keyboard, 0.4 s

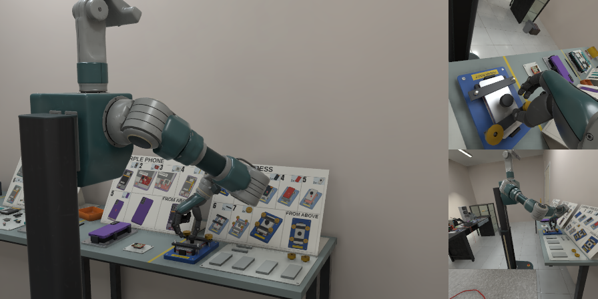R -126 506 1494, 0 100 0, -99 0 -17, 30, tips 17 25 124, 23 70 125, 6 70 125, -10 40 66, -21 39 59. Base. Camera 561, 0 14 99, 100 0 0

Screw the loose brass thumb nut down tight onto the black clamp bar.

> d2 w39 thumb -2 -1 0
